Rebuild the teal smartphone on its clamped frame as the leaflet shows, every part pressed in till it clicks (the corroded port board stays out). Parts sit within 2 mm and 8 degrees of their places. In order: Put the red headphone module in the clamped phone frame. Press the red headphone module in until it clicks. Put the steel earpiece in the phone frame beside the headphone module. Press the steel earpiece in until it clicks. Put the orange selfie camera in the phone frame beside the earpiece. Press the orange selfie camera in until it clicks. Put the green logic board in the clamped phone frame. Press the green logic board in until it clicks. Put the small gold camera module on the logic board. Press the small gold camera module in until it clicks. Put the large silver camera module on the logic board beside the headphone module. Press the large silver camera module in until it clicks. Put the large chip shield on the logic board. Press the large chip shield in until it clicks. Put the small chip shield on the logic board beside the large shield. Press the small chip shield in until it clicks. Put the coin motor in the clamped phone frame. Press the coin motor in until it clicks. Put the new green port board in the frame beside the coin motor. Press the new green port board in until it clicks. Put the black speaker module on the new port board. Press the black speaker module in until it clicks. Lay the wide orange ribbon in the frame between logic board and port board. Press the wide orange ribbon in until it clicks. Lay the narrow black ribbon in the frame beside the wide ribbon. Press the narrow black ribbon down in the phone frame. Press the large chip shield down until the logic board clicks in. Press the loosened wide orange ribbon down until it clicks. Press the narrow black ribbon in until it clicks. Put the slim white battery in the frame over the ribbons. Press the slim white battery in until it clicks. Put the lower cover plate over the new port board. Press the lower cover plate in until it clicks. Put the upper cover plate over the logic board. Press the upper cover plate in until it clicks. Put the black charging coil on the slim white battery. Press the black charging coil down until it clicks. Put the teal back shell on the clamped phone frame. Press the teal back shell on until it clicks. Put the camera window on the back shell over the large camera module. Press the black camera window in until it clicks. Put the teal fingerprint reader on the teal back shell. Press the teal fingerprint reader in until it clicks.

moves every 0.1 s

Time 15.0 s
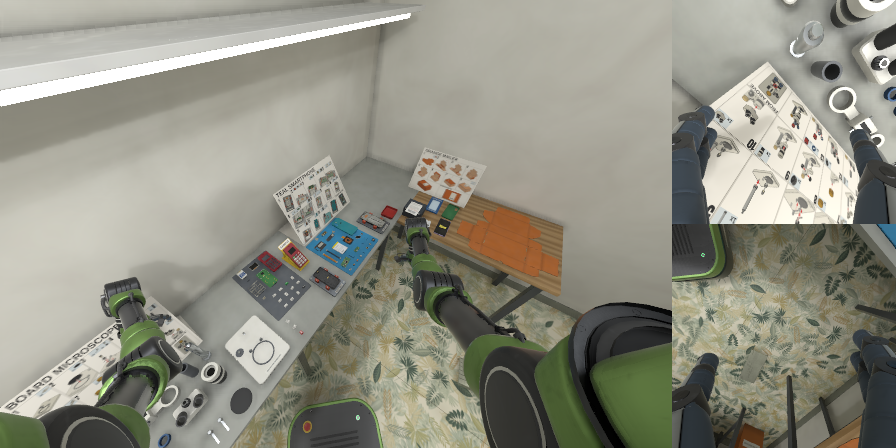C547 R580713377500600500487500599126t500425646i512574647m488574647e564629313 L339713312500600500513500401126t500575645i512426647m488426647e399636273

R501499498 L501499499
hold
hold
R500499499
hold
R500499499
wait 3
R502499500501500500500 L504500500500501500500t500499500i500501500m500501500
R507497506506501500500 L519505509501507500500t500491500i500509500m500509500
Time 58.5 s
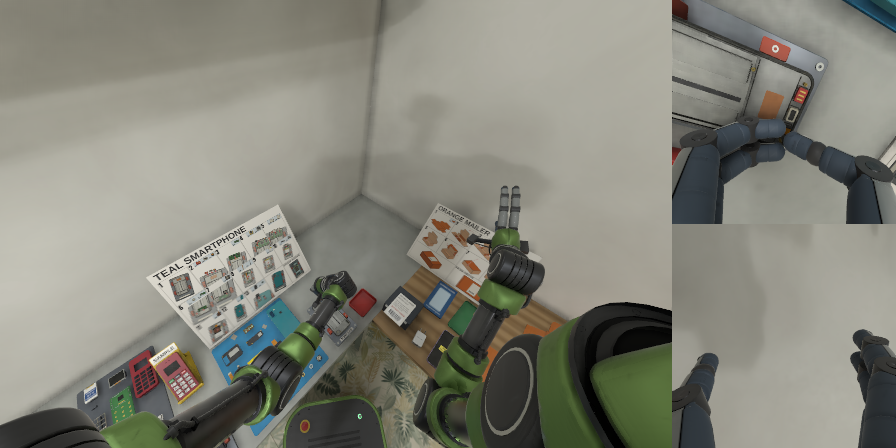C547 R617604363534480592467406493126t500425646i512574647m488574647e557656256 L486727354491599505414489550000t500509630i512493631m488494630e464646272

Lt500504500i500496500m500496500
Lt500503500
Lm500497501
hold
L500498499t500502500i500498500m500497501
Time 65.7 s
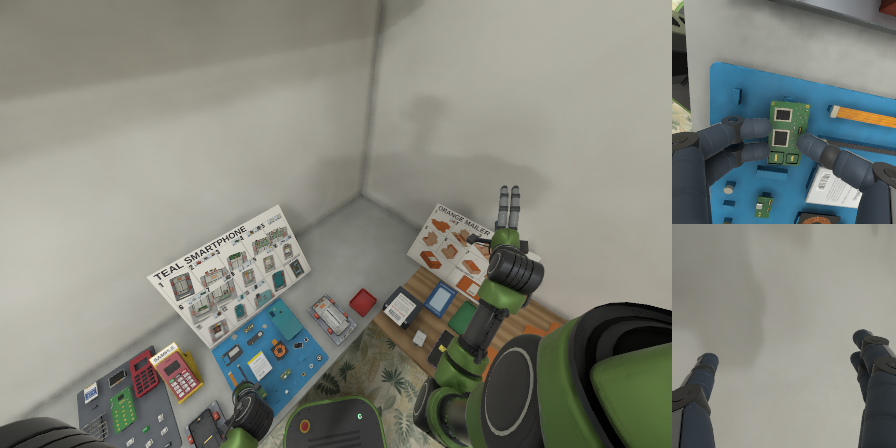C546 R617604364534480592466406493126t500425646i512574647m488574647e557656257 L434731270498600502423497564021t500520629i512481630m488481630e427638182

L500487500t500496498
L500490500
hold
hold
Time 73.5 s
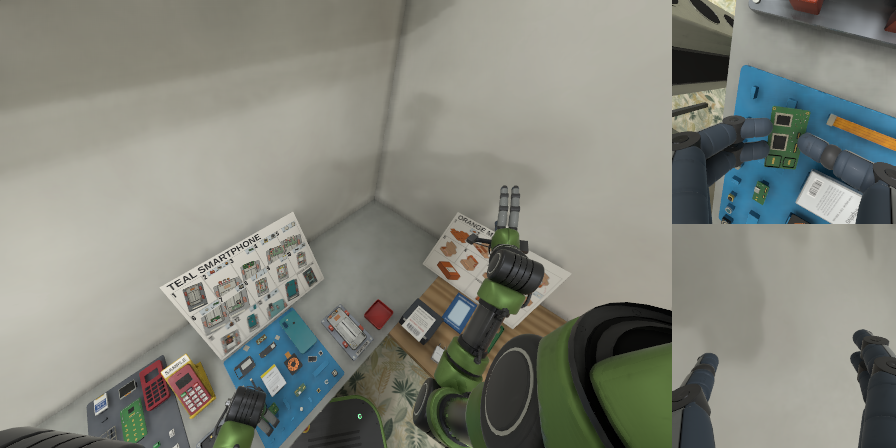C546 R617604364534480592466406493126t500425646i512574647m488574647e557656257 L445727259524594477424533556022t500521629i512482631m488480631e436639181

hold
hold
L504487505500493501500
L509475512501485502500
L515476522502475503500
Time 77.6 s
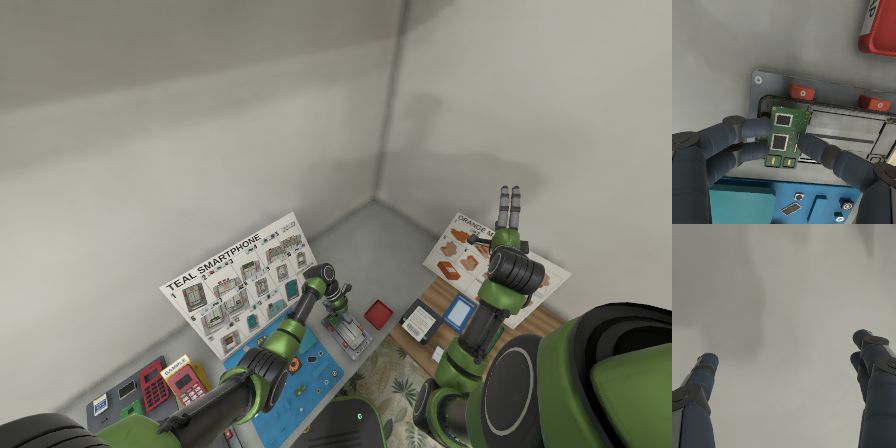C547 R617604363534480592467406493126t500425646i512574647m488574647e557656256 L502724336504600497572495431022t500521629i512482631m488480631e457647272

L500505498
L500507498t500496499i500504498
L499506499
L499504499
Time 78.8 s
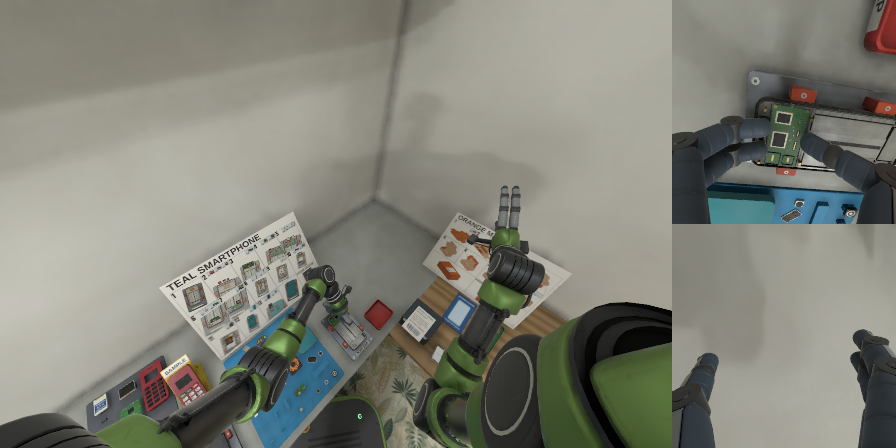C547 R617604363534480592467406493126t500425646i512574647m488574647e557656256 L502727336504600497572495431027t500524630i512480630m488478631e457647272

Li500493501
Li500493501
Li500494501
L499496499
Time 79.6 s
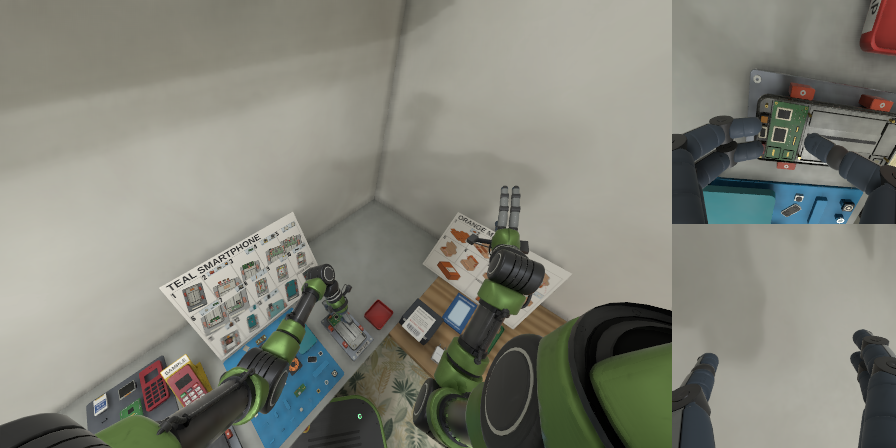C547 R617604363534480592467406493126t500425646i512574647m488574647e557656256 L501725336504600497572495431035t500526630i512473631m488475631e457647272

hold
hold
L495498502504500504500
L491498504508500508500
L487499505511500512500
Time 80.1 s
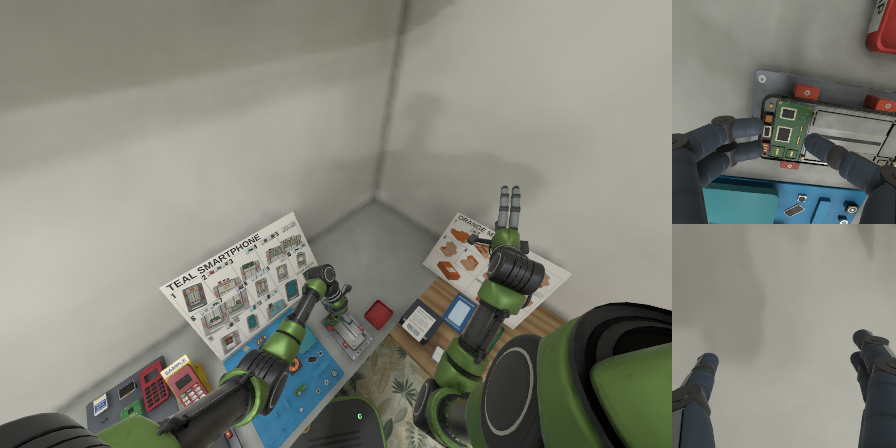C547 R617604363534480592467406493126t500425646i512574647m488574647e557656256 L500724337500600500572500431035t500527630i512474631m488475631e456648270

L487500505511500512500
L490503503508500509500
L495506501
L497509500
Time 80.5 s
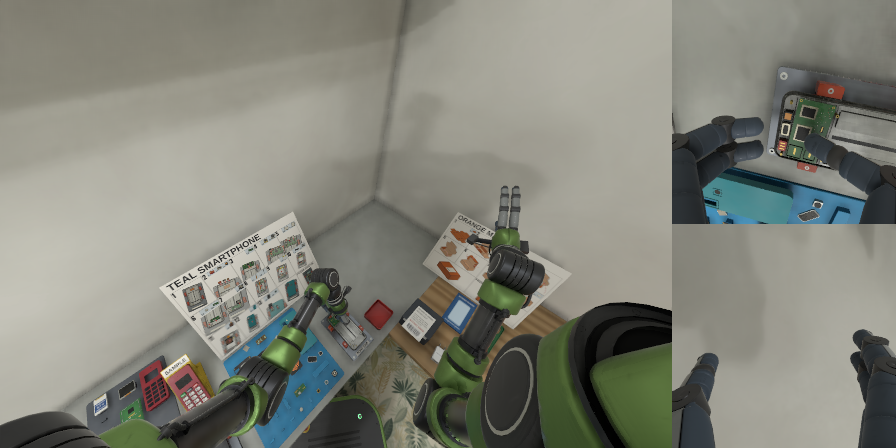C546 R617604363534480592467406493126t500425646i512574647m488574647e557656256 L497725339489599510571515432035t500527630i512474631m488475631e456649267

L498510499501500500500
L499509500
L498510500
hold
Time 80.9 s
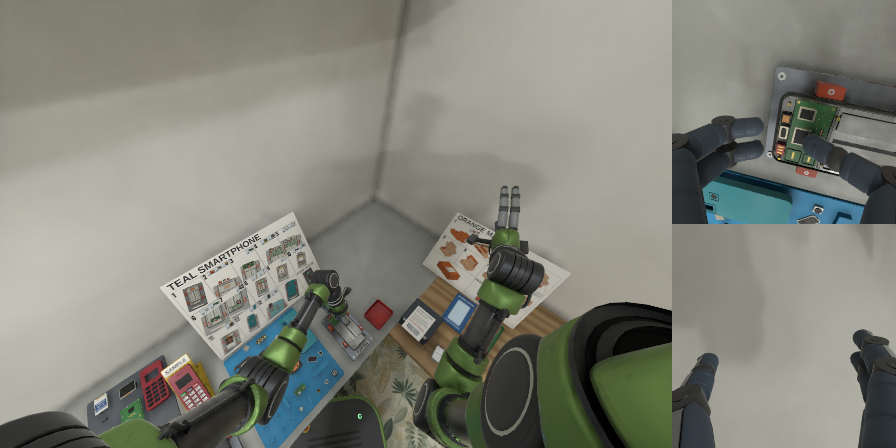C546 R617604364534480592467406492126t500425646i512574647m488574647e557656257 L497727339489599511571515432033t500525627i512474631m488475631e457649269

hold
hold
L497496501t500503504
L497485499i500505500m500504500
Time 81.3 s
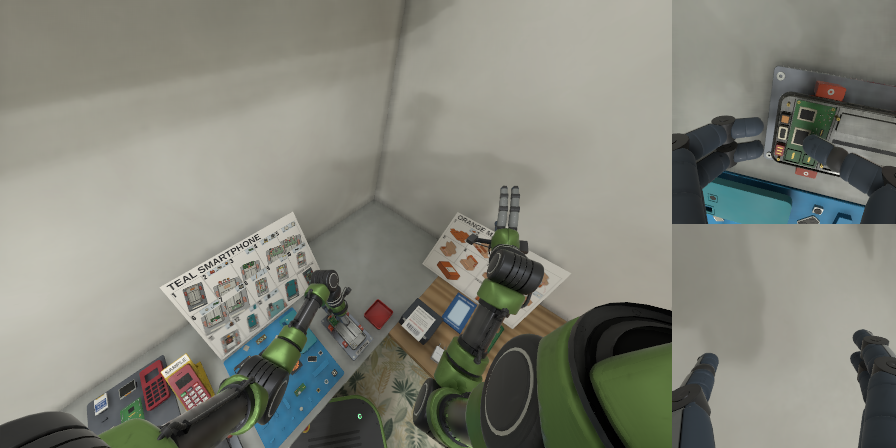C546 R617605364534480592467406492126t500425646i512574647m488574647e557656257 L497727339490599510571515431033t500525628i512474631m488475631e456649268

L495481488500499500500t500502502i500512500m500512500
L494483473499498498500t500499499i500503500m500503500
L490490452497496497500t500490496i500504498m500504498
L486496437495495495500t500496500i500504500m500504500
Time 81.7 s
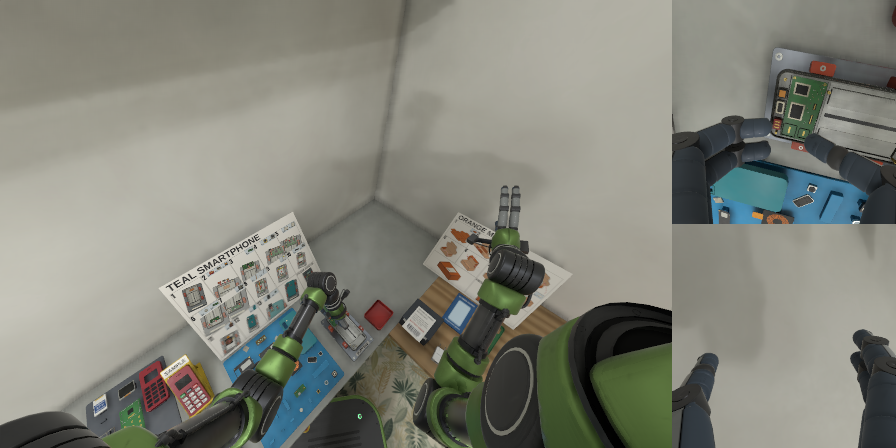C547 R617604363534481592467406493126t500425646i512574647m488574647e557656256 L495722331491599509573513433026t500525629i512481631m488481630e453652259

L484499427494495494500t500490500i500505500
L483501425494495493500t500497502i500504501m500504501
L483502424494494493500t500495500i500503500
L483502424495494493500t500497499i500503499m500503499
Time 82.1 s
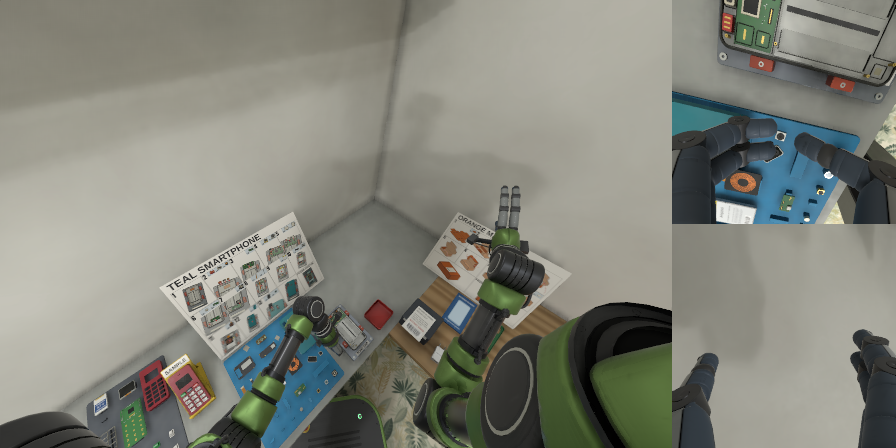C546 R617604363534480592466406493126t500425646i512574647m488574647e557656257 L490722307498600502578503437014t500518630i512486631m488486631e443656237

L484501424495494494500t500489493i500509495m500509495
L485501426495495494500t500498499i500502499m500502499
L487507438495496494500t500495497i500504498m500504498
L490513453496497495500t500503504i500496503m500496503
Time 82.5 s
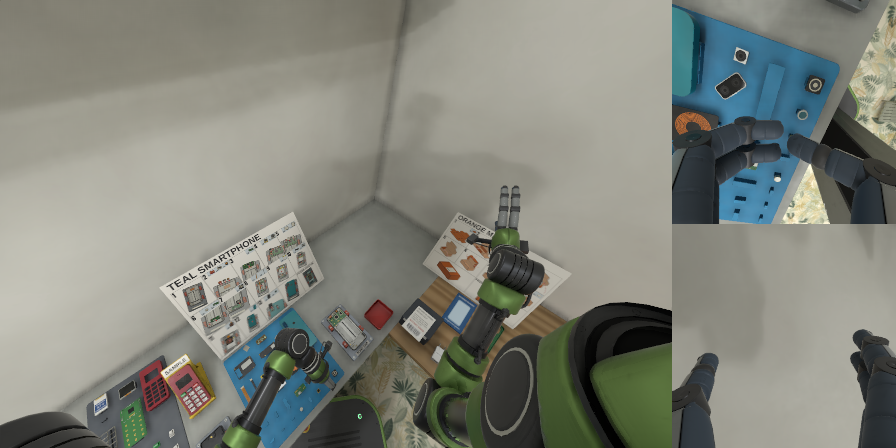C546 R617604363534480592466406492126t500425646i512574647m488574647e557656257 L485723282505600497581494442003t500512626i512491628m488491628e434654216

L493513473i500496502m500496502
L497508487499499499500t500503503
hold
hold
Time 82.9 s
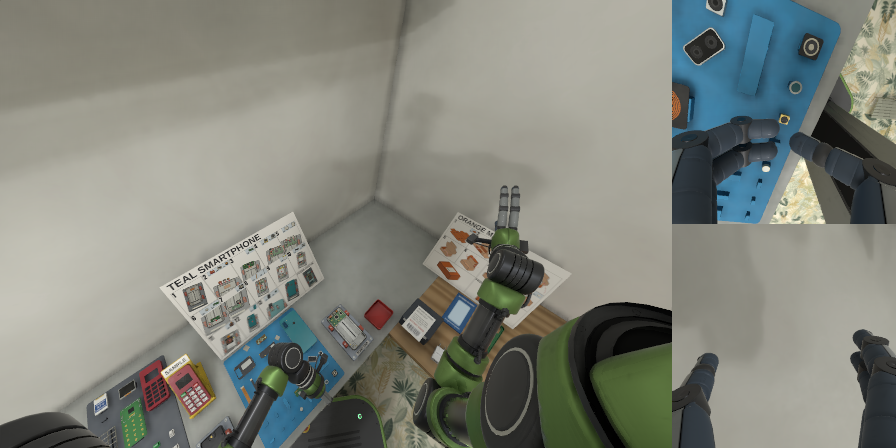C546 R617604364534480592466406493126t500425646i512574647m488574647e557656257 L483726275508600495582491444009t500514629i512487630m488487630e432652210

hold
hold
L500507499
L499514498500501500500
L499516498
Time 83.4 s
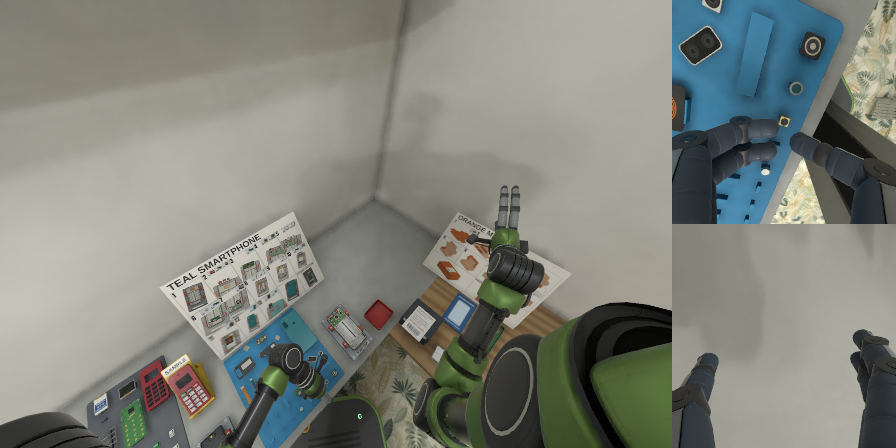C546 R617604364534480592466406493126t500425646i512574647m488574647e557656257 L483728275507600495582491444009t500514629i512487630m488487630e432652211

L499514499
L500509499
L500506499
L500503499
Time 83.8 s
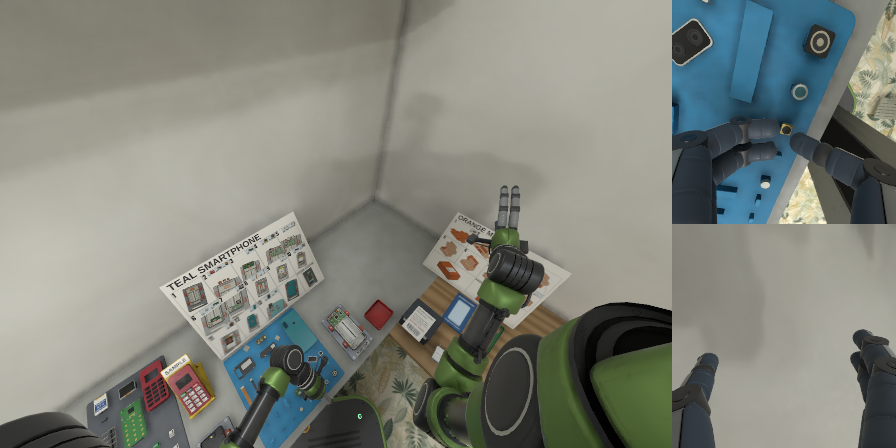C546 R617604364534480592466406493126t500425646i512574647m488574647e557656257 L483732275507600495582491443009t500514629i512487630m488487630e433653212

hold
hold
Lt500496500i500504500m500504500
Lt500495500i500505500m500505500
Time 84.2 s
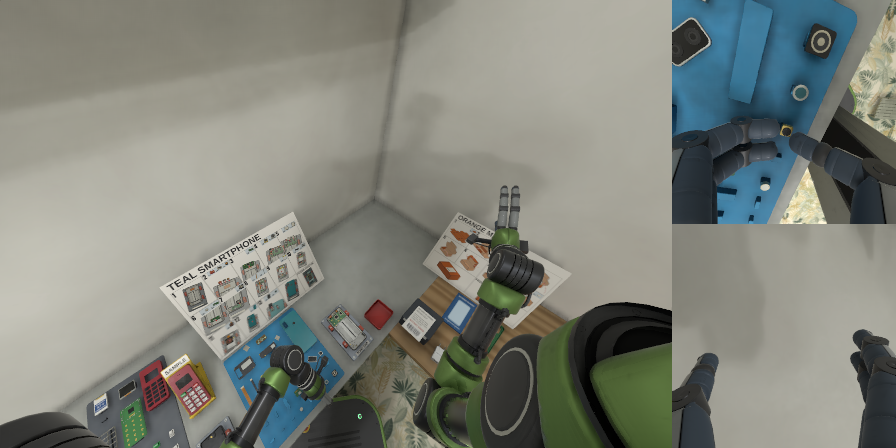C546 R617604364534480592466406493126t500425646i512574647m488574647e557656257 L483732275507600495582491443006t500512629i512489630m488489631e433653212

Lt500495500m500505500
Lt500495500i500505500m500505500
Lt500496500i500505500m500505500
L500498499t500498498i500501499m500500499
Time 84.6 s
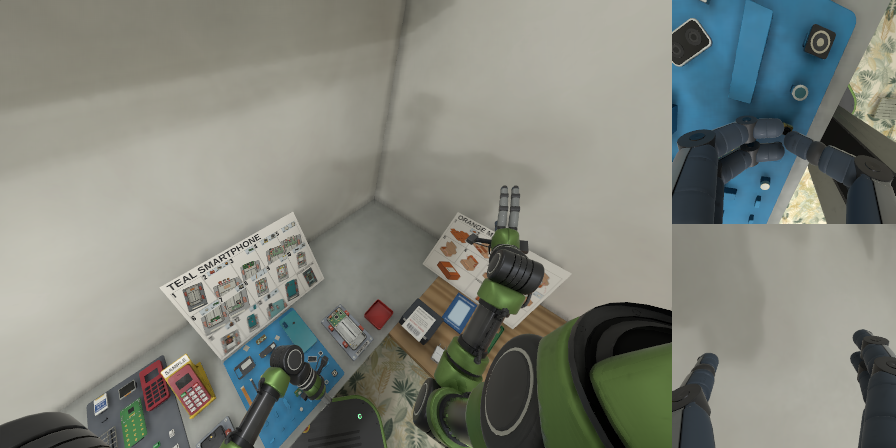C546 R617604364534480592466406493126t500425646i512574647m488574647e557656257 L483732275507600495582491443000t500509631i512491632m488494631e433653212

L500496499i500502498m500499499
L500493499
L499490499t500499499
L499488499
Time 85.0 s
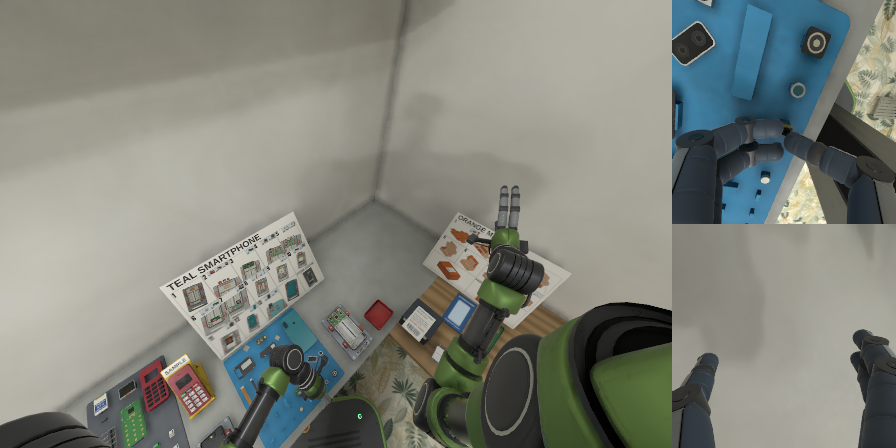C546 R617604364534480592466406493126t500425646i512574647m488574647e557656257 L483730275507600495582491443000t500509629i512491631m488493630e432653211

L499487499
L500490499
hold
hold
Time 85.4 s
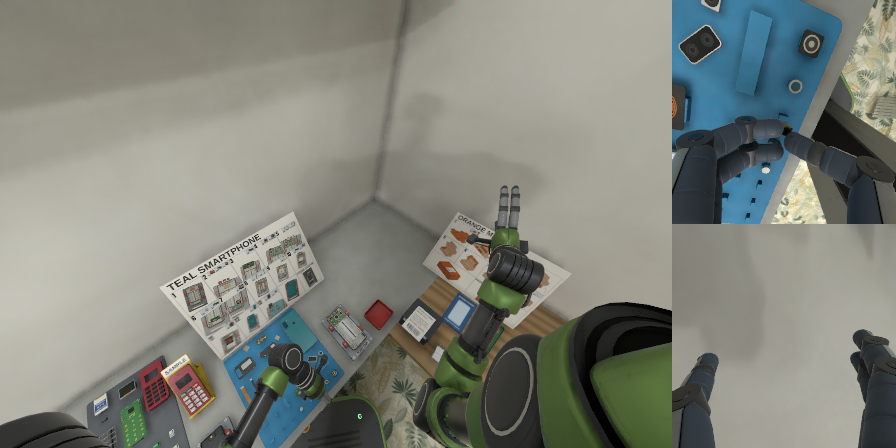C546 R617604364534480592466406493126t500425646i512574647m488574647e557656257 L483727275507600495582491443000t500509629i512491631m488493630e432652210

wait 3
L500500500
hold
L500500500
hold
hold
L503490512
L507481528
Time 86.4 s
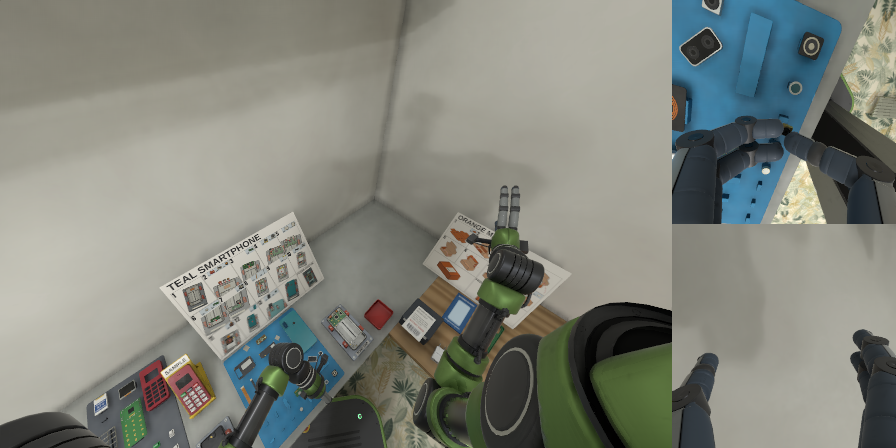C546 R617604364534480592466406493126t500425646i512574647m488574647e557656257 L483726276507600494582491443000t500509629i512491631m488493630e433653211

L512482549
L516490565
L519496575500501500500
L520498578
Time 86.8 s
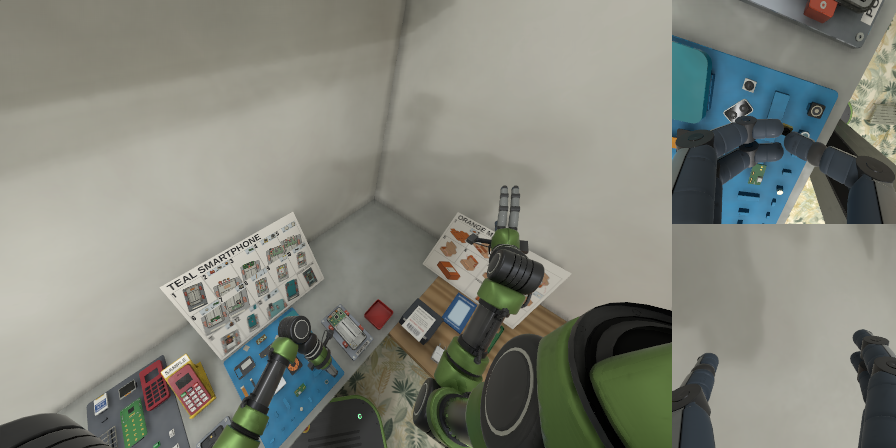C546 R617604364534480592467406493126t500425646i512574647m488574647e557656257 L489722296508600494582491443000t500509629i512491631m488493630e440656229

L520499579
L518499576
L515501563
L511502547
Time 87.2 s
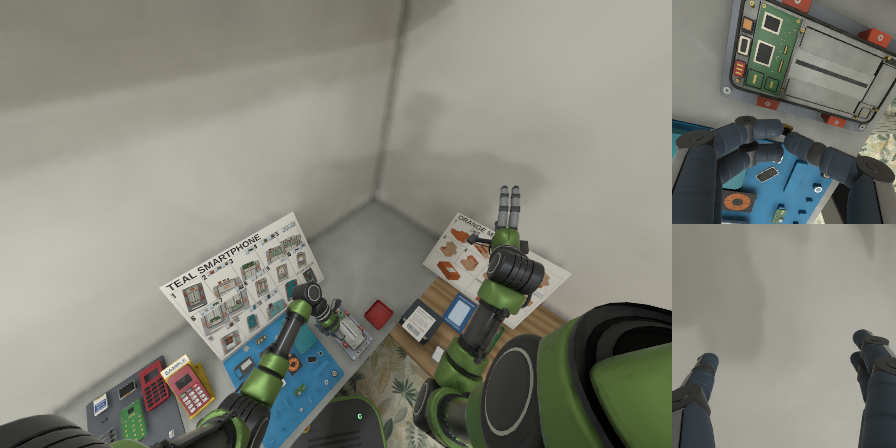C547 R617604363534481592467406493126t500425646i512574647m488574647e557656256 L495722321507600494581490442000t500509629i512491631m488493630e449654254

L507502527
hold
hold
L499500499
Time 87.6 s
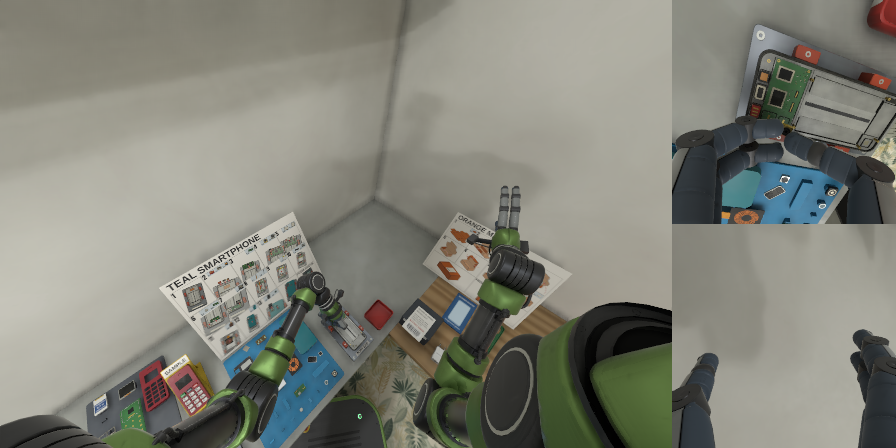C547 R617604363534480592467406493126t500425646i512574647m488574647e557656256 L497723328507600494581491442000t500509629i512491631m488493630e451652261

hold
hold
L499504499
L499507499
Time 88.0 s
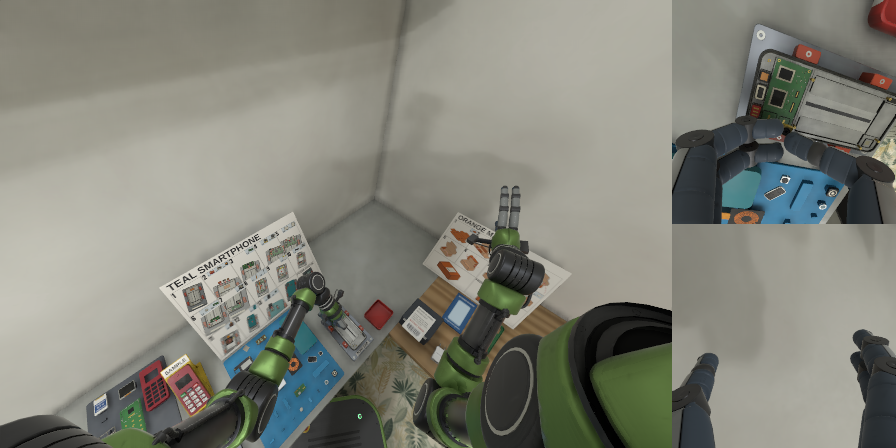C547 R617604363534480592467406493126t500425646i512574647m488574647e557656256 L497723328507600495581491442000t500509629i512491631m488493630e451652261

L499509499
L500507499
L500504499
L500502499
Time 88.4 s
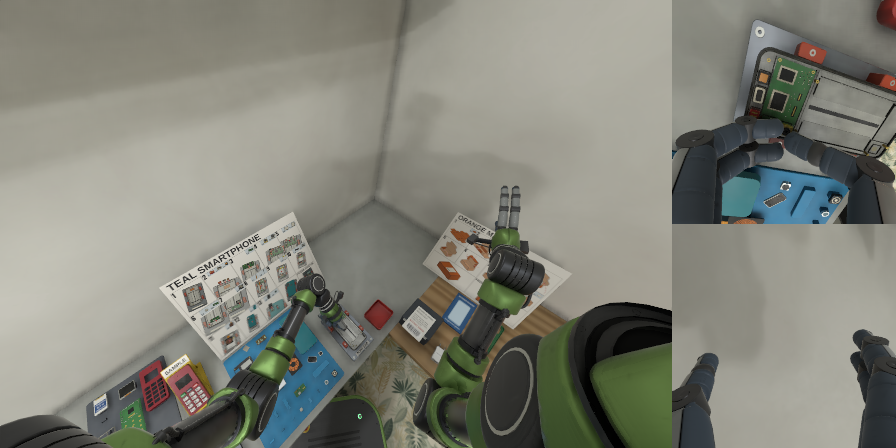C547 R617604363534480592467406493126t500425646i512574647m488574647e557656256 L497726328507600494581491442000t500509629i512491631m488493630e451652262

hold
Lt500499500
Lt500499500i500501499
Lt500501500i500499500m500499500
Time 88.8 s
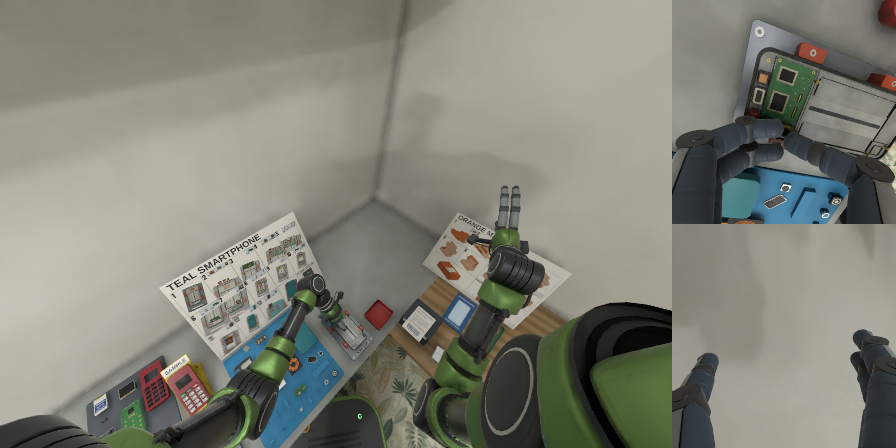C547 R617604363534480592467406493126t500425646i512574647m488574647e557656256 L497726328507600495581491442000t500509629i512491631m488493630e451652262

Lt500503500i500497500m500497500
Lt500504500i500496500m500496500
Li500498500
Lt500502500m500498501
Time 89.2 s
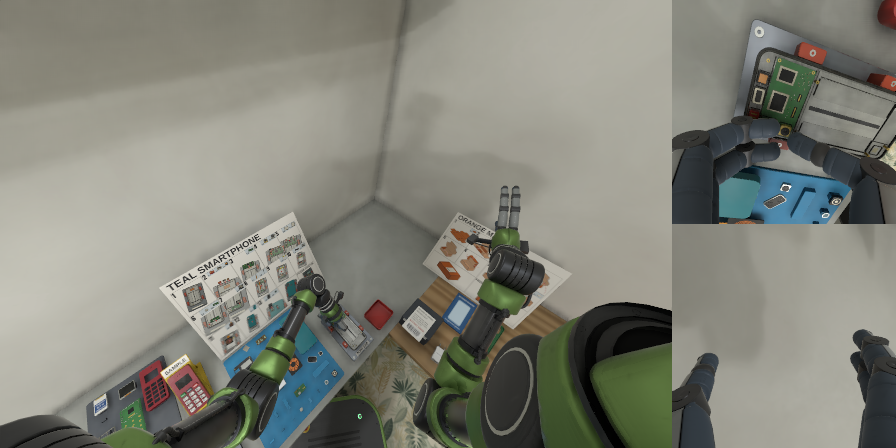C547 R617604363534480592467406493126t500425646i512574647m488574647e557656256 L497726328507600495581491442007t500512629i512488631m488489630e451652262

hold
L499499499t500502500i500499500m500497501
L499495499
L499491499m500498500
L499491499
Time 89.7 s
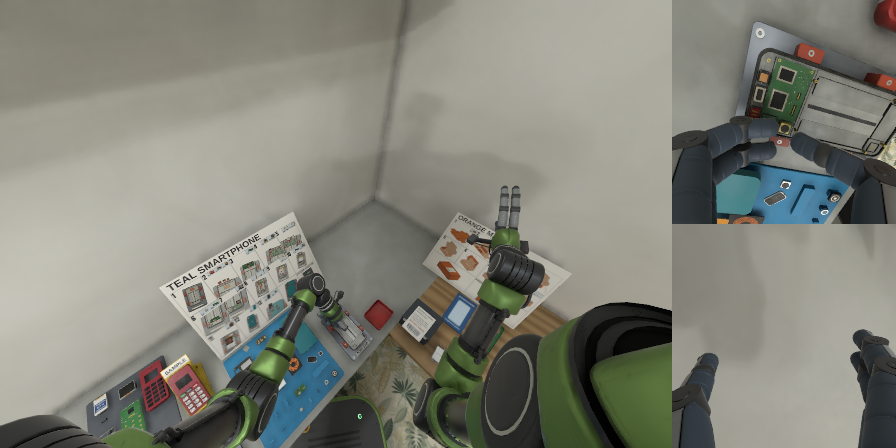C547 R617604363534480592467406493126t500425646i512574647m488574647e557656256 L497725328507600495581491442010t500514629i512487631m488487631e451652261

hold
hold
hold
L496499503504500505500
L493499506508500511500
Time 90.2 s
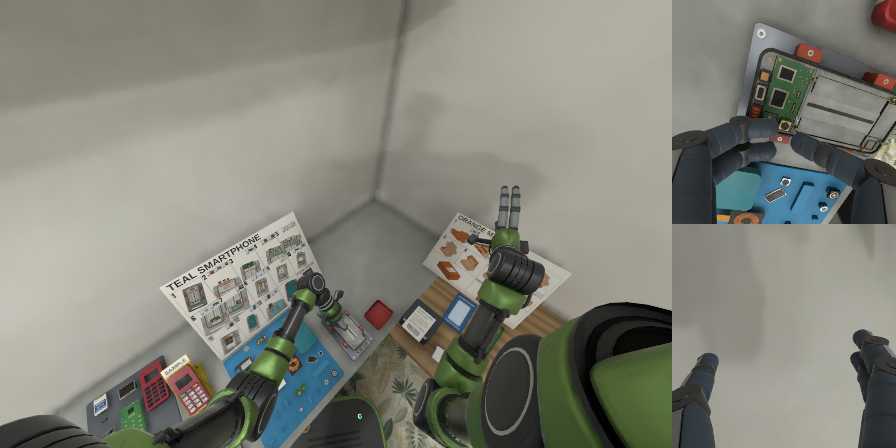C547 R617604363534480592467406493126t500425646i512574647m488574647e557656256 L497724328506600495581492442011t500514629i512487631m488487631e451652261

L490500508511500515500
L490501507511500516500
L492504505508500512500
L496505503
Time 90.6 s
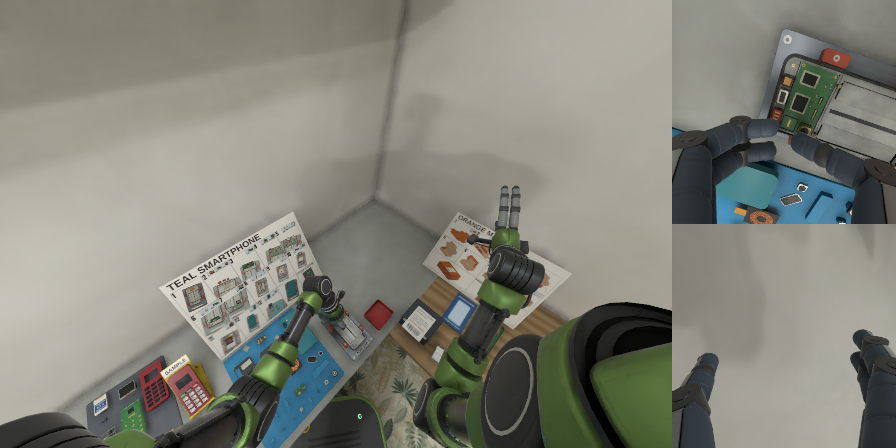C546 R617604363534480592467406493126t500425646i512574647m488574647e557656256 L493724332489599507581513443011t500514629i512487631m488487631e452653259

L498505501502500502500
hold
L501500498
L503500497
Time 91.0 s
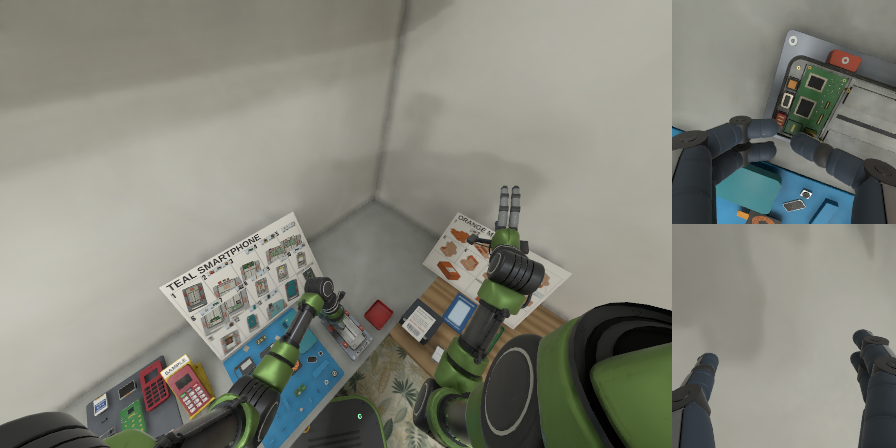C547 R617604363534480592467406493126t500425646i512574647m488574647e557656256 L493726332488599509581515443010t500514629i512487631m488487631e452653258

L504500497
L505500497
L505500498
L505500498t500502501
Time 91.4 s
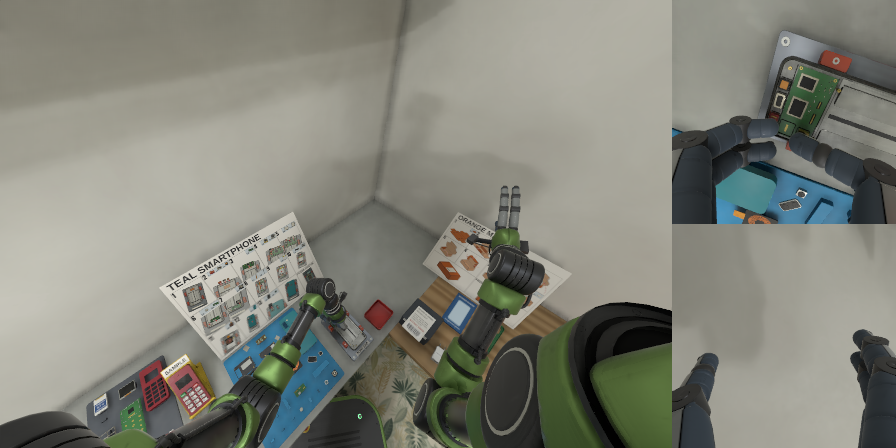C546 R617604363534480592467406493126t500425646i512574647m488574647e557656256 L495726331488599509581515443009t500513628i512487631m488487631e453652259

L503500498t500503502
L501500498500498500500
L500500497500490500500
L499500497500480500500t500504502
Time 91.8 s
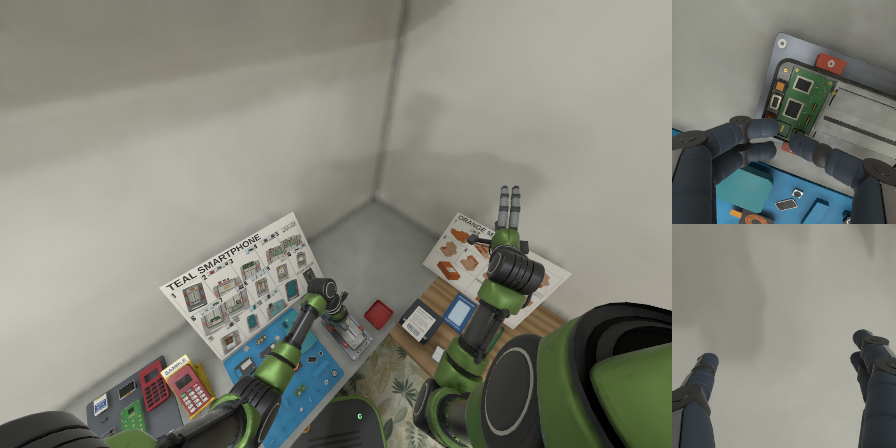C546 R617604363534480592467406493126t500425646i512574647m488574647e557656256 L495726331487599508582515446009t500513628i512487631m488487631e453653258

L498500496500473500500
L498500496500471500500t500504503
L498501496500479500500t500504503
L499500497500488500500
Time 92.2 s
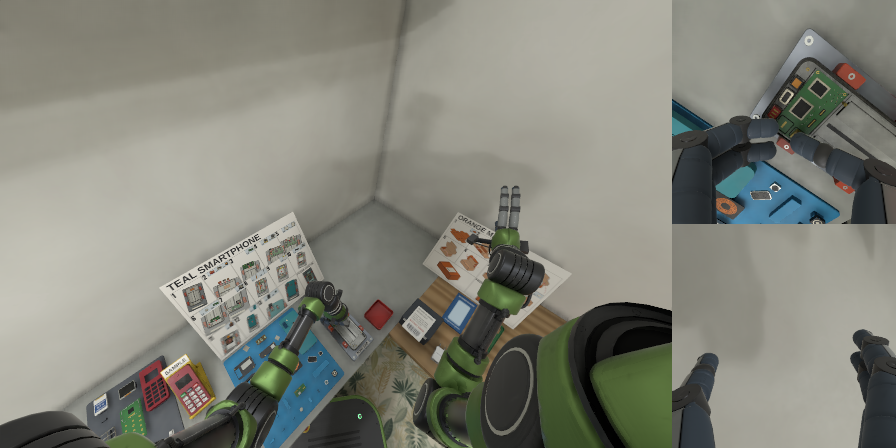C546 R617604363534480592467406493126t500425646i512574647m488574647e557656256 L495725330485599504595515472010t500514629i512487631m488487631e451654255

L499498498
L500494498
L504492495
L508492493t500501500
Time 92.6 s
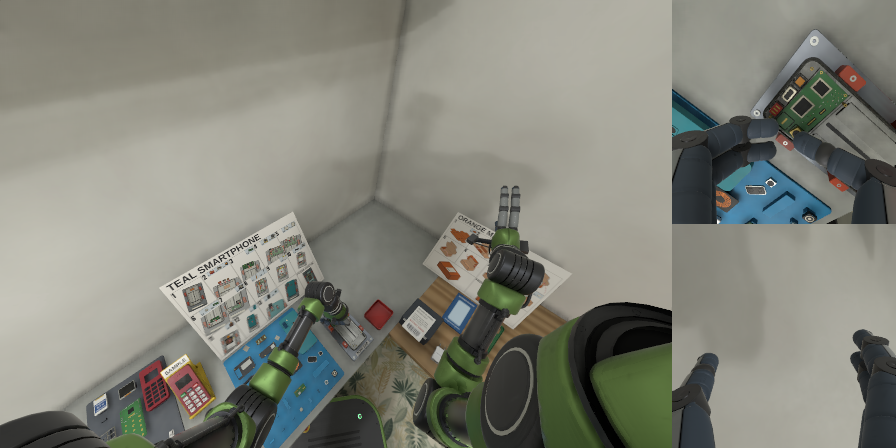C547 R617604363534480592467406493126t500425646i512574647m488574647e557656256 L495724330485599503596515476013t500517631i512487631m488487631e451654254

L508495493t500498499
Lt500497498
hold
hold
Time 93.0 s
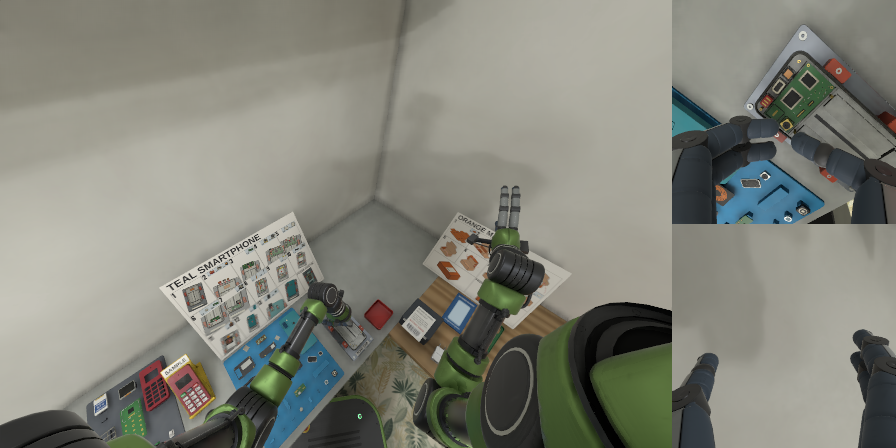C546 R617604363534480592467406493126t500425646i512574647m488574647e557656256 L498723328485599503596515476011t500515630i512487631m488487631e451654253

hold
L494502503
L490504505
L490507505
L494508502
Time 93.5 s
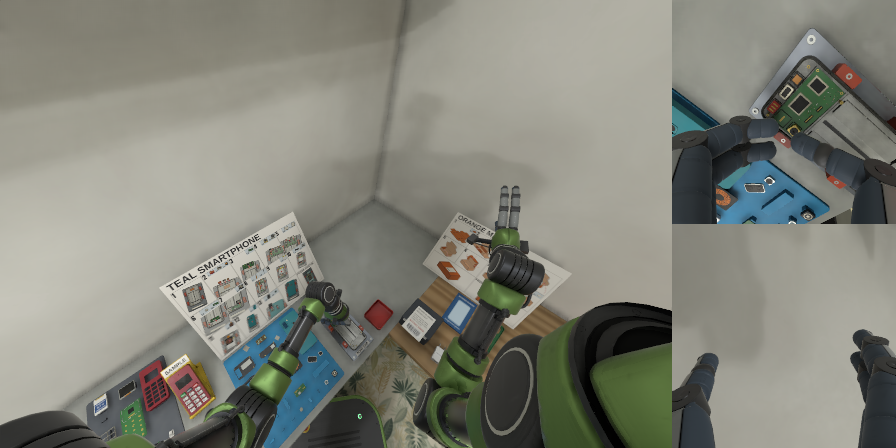C546 R617604363534480592467406493126t500425646i512574647m488574647e557656256 L495724330485599503596515476011t500515630i512487631m488487631e451654254

hold
L499503499501499500500
L499501498501493500500
L499501498500486500500t500501501
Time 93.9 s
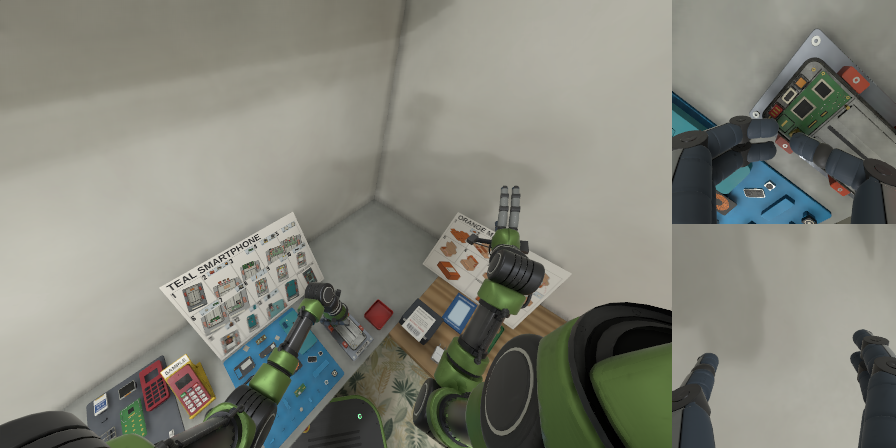C546 R617604363534480592467406493126t500425646i512574647m488574647e557656256 L495726330485599504596515478010t500514629i512487631m488487631e451654254

L499500497500480500500
L499500497500479500500
L499500497500484500500t500502501
hold
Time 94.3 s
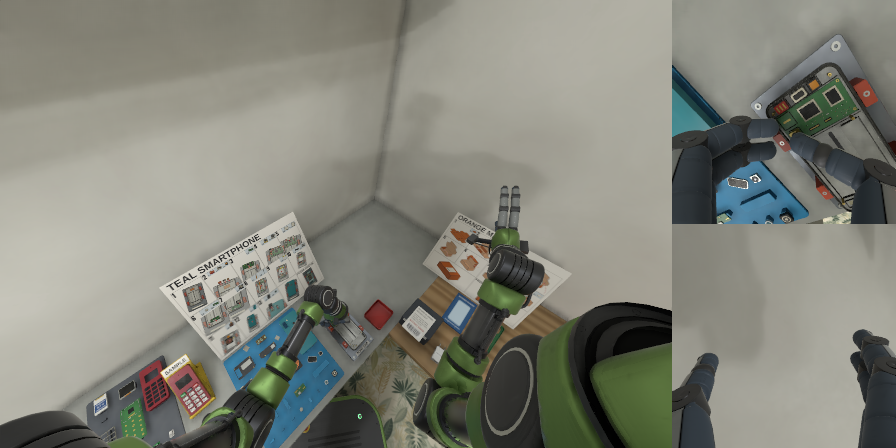C546 R617604363534480592467406493126t500425646i512574647m488574647e557656256 L495726329485599500599515500010t500514629i512487631m488487631e450654252

L499497498
L500494498t500502502
L505491497t500501501
L510491496
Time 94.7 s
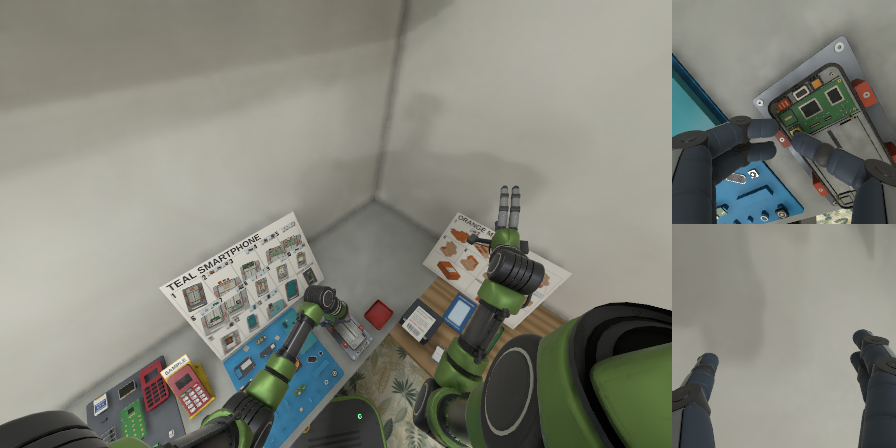C546 R617604363534480592467406493126t500425646i512574647m488574647e557656256 L495724329485599499599515502012t500516630i512487631m488487631e450654251

L510494497t500499499
hold
hold
L499499499
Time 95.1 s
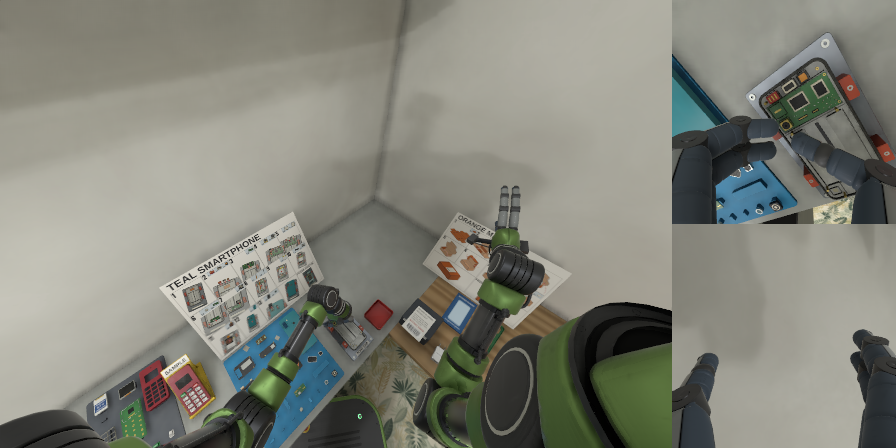C546 R617604363534480592467406493126t500425646i512574647m488574647e557656256 L498723328485599500599515502011t500515629i512487631m488487631e451654251

hold
hold
L493502500
L489505502
L489508502
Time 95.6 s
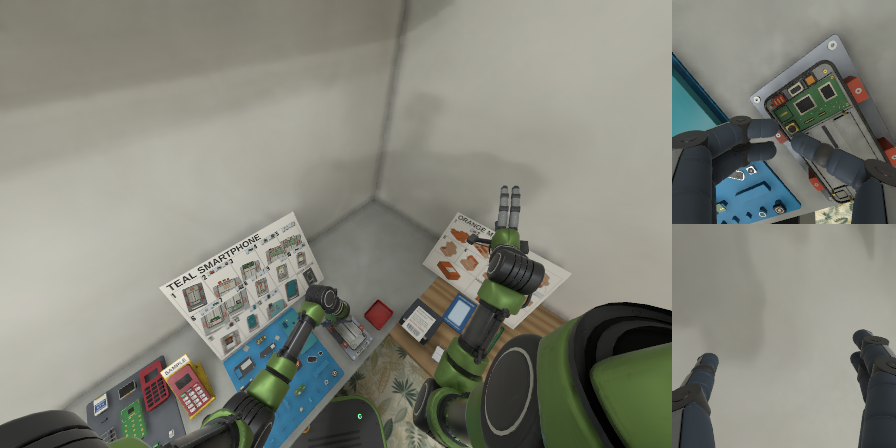C546 R617604363534480592467406493126t500425646i512574647m488574647e557656256 L496724329485599499599515502011t500515629i512487631m488487631e450654251

L493508501
L497508500
L499508499
L499508499
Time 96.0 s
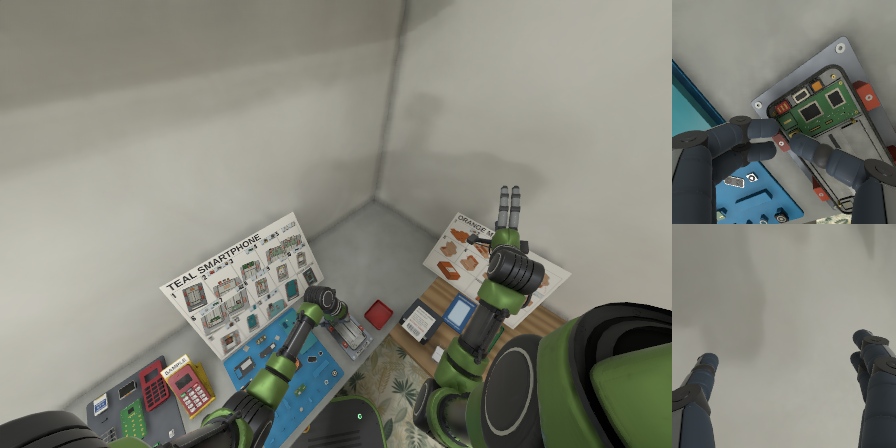C546 R617604363534480592467406493126t500425646i512574647m488574647e557656257 L495726330485599500599515502009t500513628i512487631m488487631e450654252

L499508498
L498507498500500501500t500502503
Lt500503504
Lt500504505
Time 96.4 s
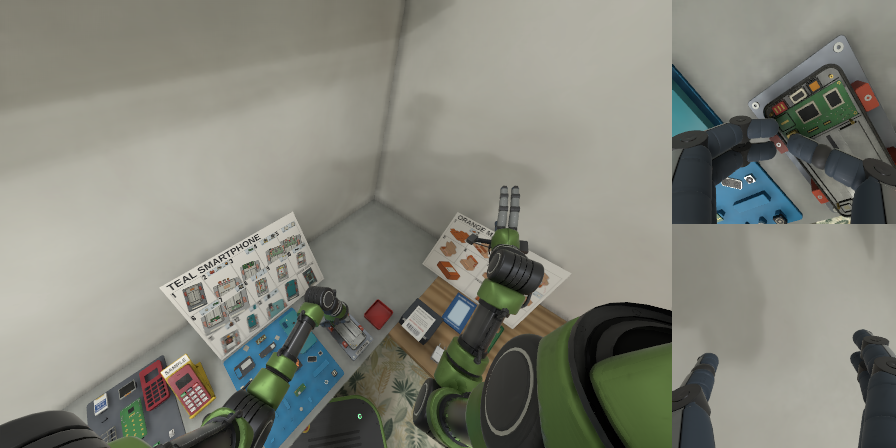C546 R617605364534480592467406493126t500425646i512574647m488574647e556656257 L495727330485599500599515502008t500511627i512487631m488487631e450654252

Lt500505505
Lt500506506
Lt500507506
L497499499
L497488499t500508507
L494484492500497499500t500504504i500501500m500501500
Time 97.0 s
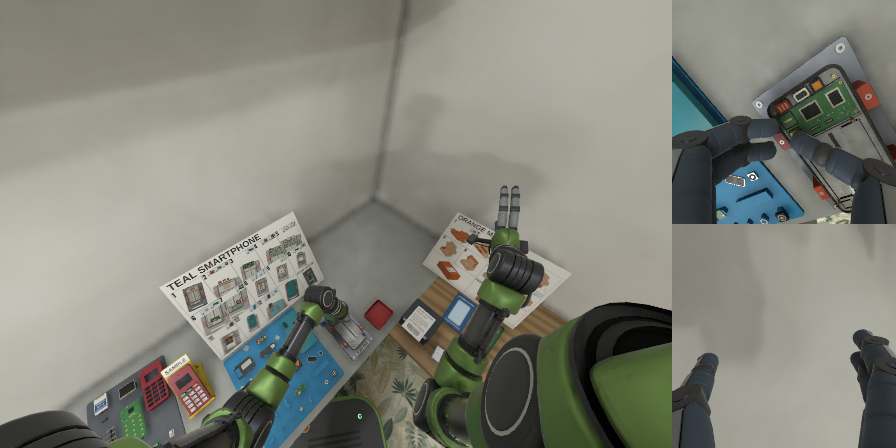C546 R617605363534480592467406493126t500425646i512574647m488574647e557656257 L495724329485599500599515502013t500517632i512487631m488487631e450654252

L490486481501491495500
L483493464502482490500t500497498
L475499447503472485500t500497497
L472506442504470484500
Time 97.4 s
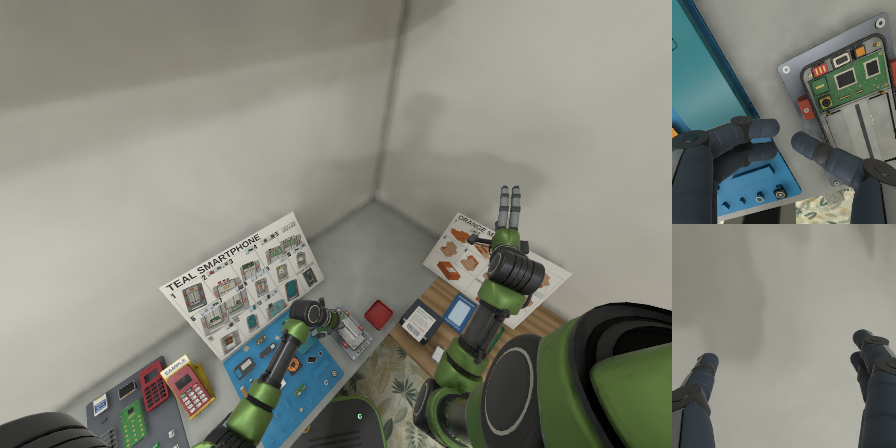C547 R617604363534480592467406493126t500425646i512574647m488574647e557656256 L489722317497600500597503525010t500515630i512488631m488487631e443656237

L475515448504473486500
L482517464504481491500
L490513481502489495500
hold
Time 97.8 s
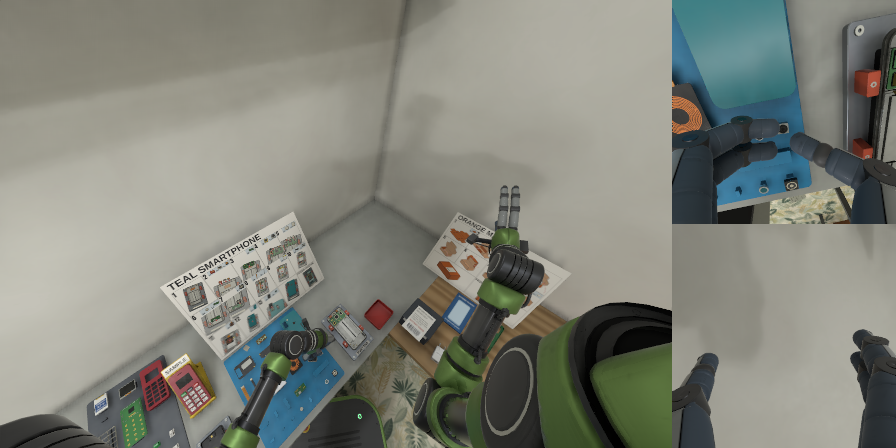C546 R617604364534480592466406492126t500425646i512574647m488574647e557656257 L484727306507600504589492545009t500514629i512488631m488487631e436654217

hold
hold
hold
hold
